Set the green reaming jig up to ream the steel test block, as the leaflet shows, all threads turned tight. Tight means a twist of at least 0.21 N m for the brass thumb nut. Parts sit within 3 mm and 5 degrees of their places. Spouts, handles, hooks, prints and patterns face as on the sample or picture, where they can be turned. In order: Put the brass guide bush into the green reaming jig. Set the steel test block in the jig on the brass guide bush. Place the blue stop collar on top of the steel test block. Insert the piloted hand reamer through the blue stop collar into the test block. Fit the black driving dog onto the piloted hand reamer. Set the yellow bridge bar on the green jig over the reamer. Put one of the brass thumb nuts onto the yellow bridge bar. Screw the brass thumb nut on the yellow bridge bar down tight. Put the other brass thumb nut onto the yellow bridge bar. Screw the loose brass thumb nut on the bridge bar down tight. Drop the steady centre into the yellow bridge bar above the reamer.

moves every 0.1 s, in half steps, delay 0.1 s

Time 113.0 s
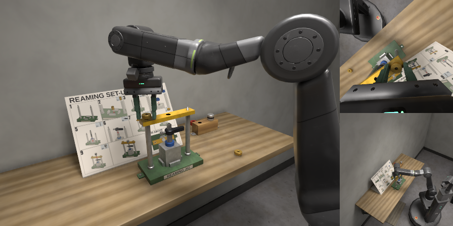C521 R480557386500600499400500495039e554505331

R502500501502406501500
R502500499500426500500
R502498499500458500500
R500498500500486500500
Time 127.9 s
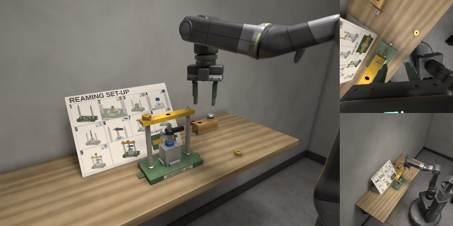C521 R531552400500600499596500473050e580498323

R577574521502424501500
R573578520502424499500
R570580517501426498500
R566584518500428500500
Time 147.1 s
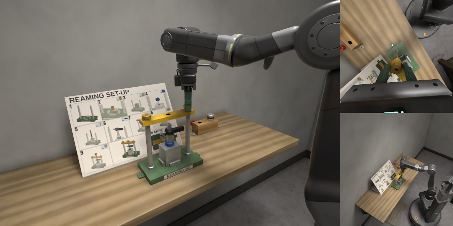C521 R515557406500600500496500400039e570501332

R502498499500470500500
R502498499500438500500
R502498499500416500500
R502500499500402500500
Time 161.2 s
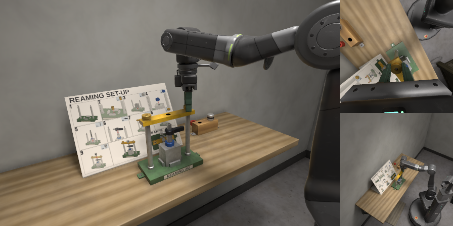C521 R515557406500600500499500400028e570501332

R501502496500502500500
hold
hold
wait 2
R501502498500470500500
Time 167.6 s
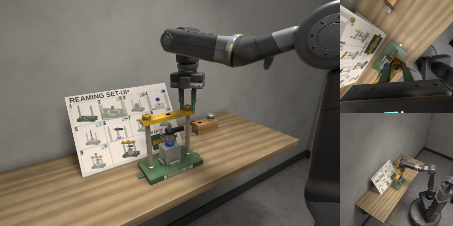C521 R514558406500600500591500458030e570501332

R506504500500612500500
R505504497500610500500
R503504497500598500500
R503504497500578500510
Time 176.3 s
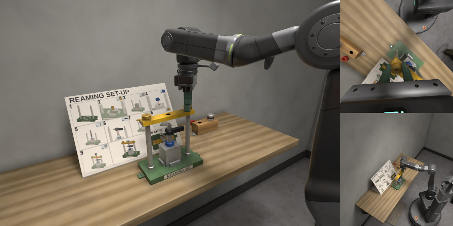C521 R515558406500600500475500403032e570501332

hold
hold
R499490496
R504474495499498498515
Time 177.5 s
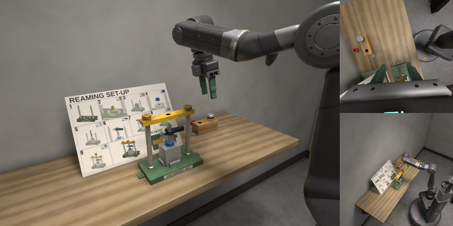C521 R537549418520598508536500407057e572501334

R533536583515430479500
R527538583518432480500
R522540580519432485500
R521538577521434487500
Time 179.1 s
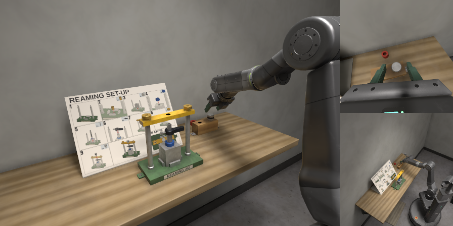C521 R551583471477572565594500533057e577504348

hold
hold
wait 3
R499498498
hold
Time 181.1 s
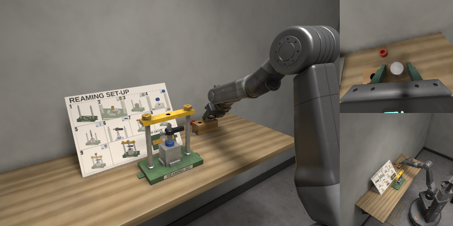C521 R549594475477572566594500533057e574507356

R502498499500500500460
R501498498500500500460
R499498498500500500490
R501498498500500500490
R501498498500500500490
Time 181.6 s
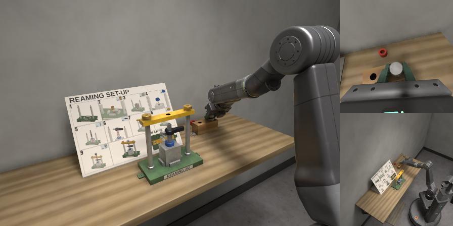C521 R549594475477572565594500533034e574507356

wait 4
R501478498
R501458498
R501442496
R499440496
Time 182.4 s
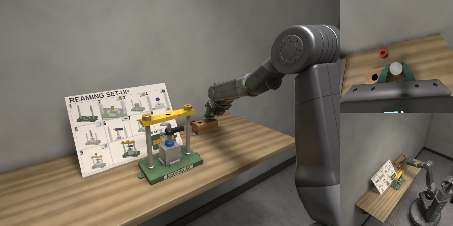C521 R549590475477572565594500533034e575506354

R493442488500498500500
R486446477500496500500
R473444456502492501500
R462442440502490501500
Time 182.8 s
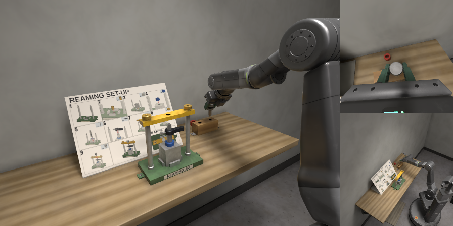C521 R547578472476572565594500535034e576504349

R454438430500488500500
R449438426500488500500
R448438424499486502500
R448440422499486502500
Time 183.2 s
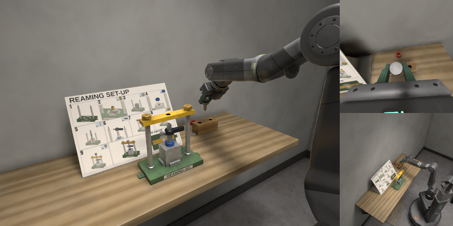C521 R538566458471572563591500542034e579500335

R450440422500486500500
R448440424500484500500
R446442423500484500500
R446446421500484500500
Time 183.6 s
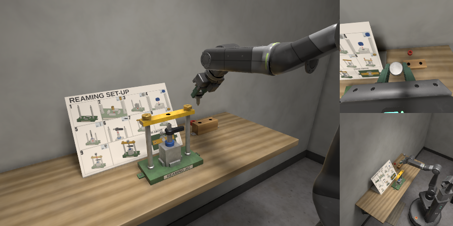C521 R526553442464572559586500552034e583498323

R445452419499484502500
R444460416499486502500
R442468414500486500500
R441474413500486500500
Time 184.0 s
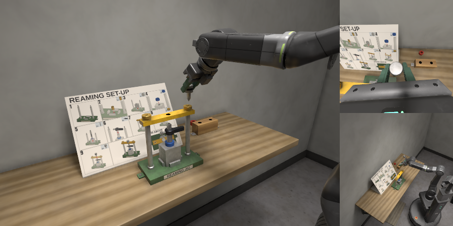C521 R514543424458572555579500561034e589497314

R441480413499486502500
R442488416499488502500
R452496429500490500500
R464504447500492500500
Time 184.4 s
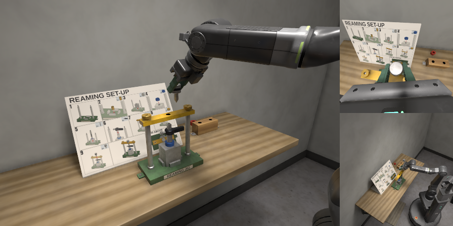C521 R501539405453572551573500568034e594497311

R480516469
R493526488499498502500
R499518498
R502504499500498500500
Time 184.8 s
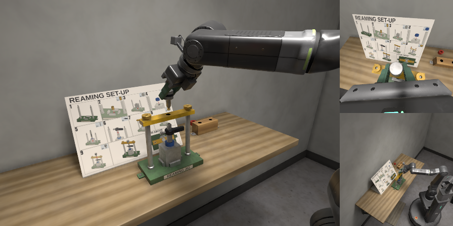C521 R495542398451572549571500571034e595497310

R502498499
hold
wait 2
R502498501
R501500502
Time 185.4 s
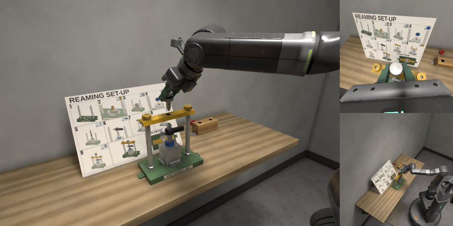C521 R495543398450572549570500571034e595497310

hold
hold
hold
R502512501
R502526501
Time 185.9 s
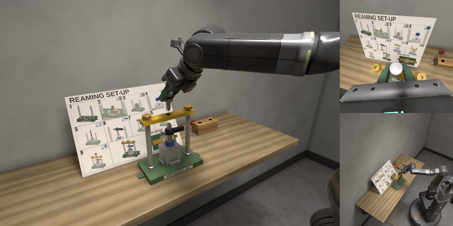C521 R495543398450572549570500571034e595497310

R502528501
R502524501
R502520501
R502518499498502499500
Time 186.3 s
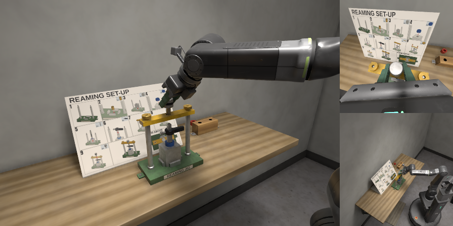C521 R495549398450572549570500571034e594497311

R502516499
R502516501500500500500
R502518501
R502516499
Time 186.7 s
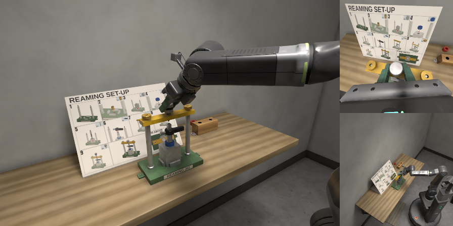C521 R495554398451572549570501571034e594497311

R502508499
hold
hold
R502500501
R502500501500500500515
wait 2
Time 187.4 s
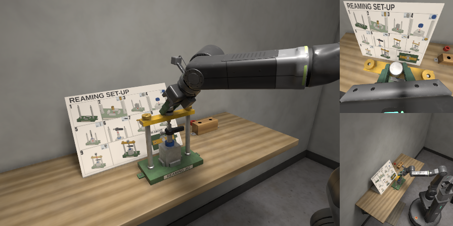C521 R495556398450572549570501571034e593497311

hold
hold
hold
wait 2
R509488492
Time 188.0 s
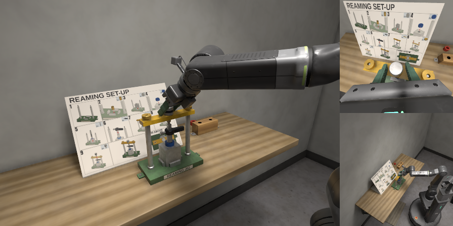C521 R495556398450572549570501571049e593497311

R517476484
R525464478
R530454471
R535442467
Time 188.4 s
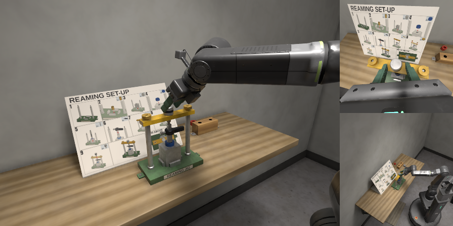C521 R499550395450572549570500571049e598498309

R538432465500500500540
R535432467500500500540
R530440471500500500540
R523454480500500500540
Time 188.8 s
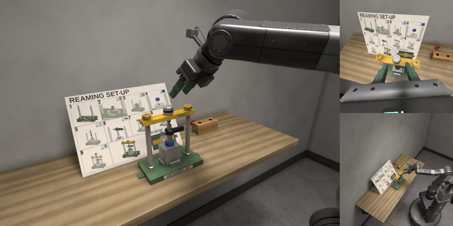C521 R506536387450572549570500571049e608499304

R517468486500500500538
R509484492
hold
hold
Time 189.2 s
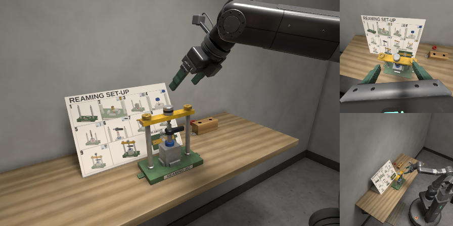C521 R509530384450572549570500571089e612500303

hold
hold
hold
hold
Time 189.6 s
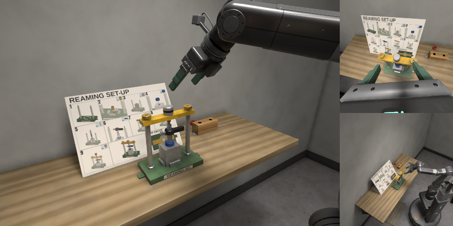C521 R509530384450572549570500571090e612500303

hold
hold
hold
hold
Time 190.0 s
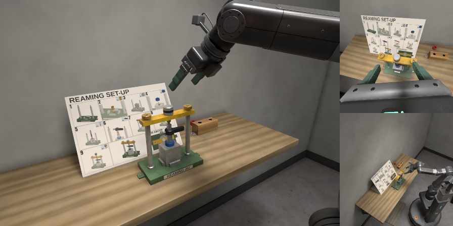C521 R509530384450572549570500571090e612500303

done
